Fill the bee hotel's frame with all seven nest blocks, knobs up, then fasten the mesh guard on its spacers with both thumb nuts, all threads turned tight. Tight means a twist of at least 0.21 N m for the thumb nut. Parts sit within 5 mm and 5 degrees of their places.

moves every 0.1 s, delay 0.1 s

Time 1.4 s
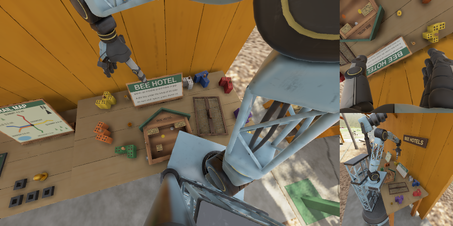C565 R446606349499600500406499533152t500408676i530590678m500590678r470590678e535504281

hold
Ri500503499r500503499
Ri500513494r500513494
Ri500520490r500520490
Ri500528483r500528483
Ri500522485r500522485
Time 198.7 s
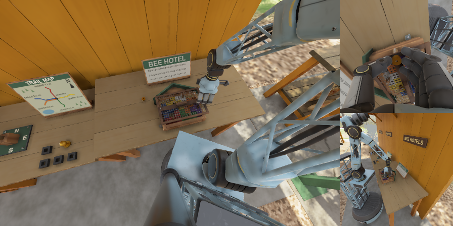C565 R551653347499600495487495401024t500477675i530520677m500524678r470520677e561499272

R500499499500530500500m500496499r500499500
R500499498500540500500r500499500
R500499498500545500500i500499500
R500499498500546500500t500507498r500499500
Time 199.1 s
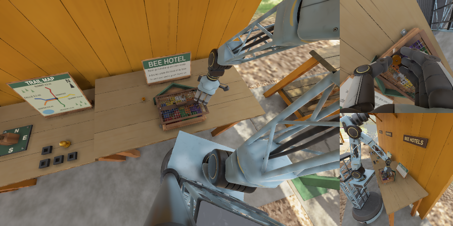C565 R551653347496600497438495422022t500478675i530519677m500523678r470519677e561499271

R500499499500546500500
R500499499500546500500
R499499499500545500500i500499500m500496499r500499500
R499499499500544500500
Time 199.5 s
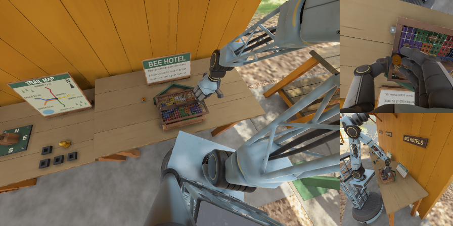C565 R552653347495600499403495477022t500478676i530518677m500523678r470519677e560499269

R499499499500543500500
R499499499500542501500
R499500500500541501500
R499499500500540500500
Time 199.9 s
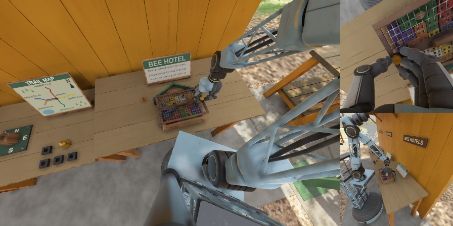C565 R552653347494600502405494530022t500478676i530517677m500523678r470518677e559498268

R499499500500539500500
R499499501500539500500
R499499501500539500500
R499499501500539500500
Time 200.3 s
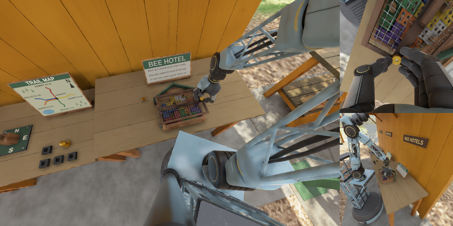C565 R552653347496600504436494576022t500478676i530517677m500523678r470518677e559498266

R499499501500538500500
R499500502500538500500
R499500502500538500500
R499499502500538500500
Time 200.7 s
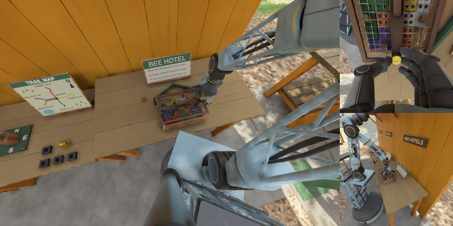C565 R552653347499600505492495600022t500477676i530517677m500522677r470518677e558498266

R500499502500538500500
R500500502501538500500
R500500502501538499500
R500499502500539499500
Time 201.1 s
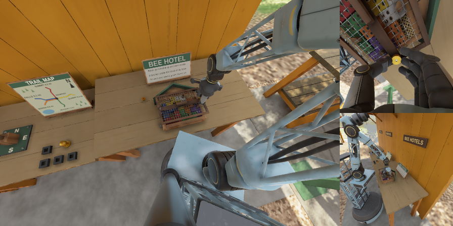C565 R552653347502600505546495589022t500477676i530517677m500522677r470518677e557498266

R501500502500539500500
R501500502500539500500
R501499502501540500500
R501499503501541500500
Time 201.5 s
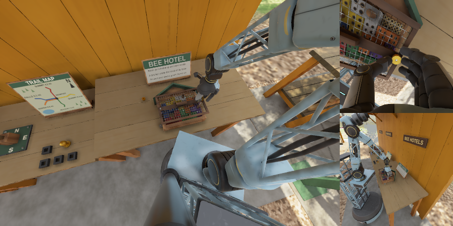C565 R551653347504600503582495556022t500477676i530517677m500522677r470518677e556498267

R501499502500541500500
R502500502500542500500
R502500502500544499500
R502499501500545499500
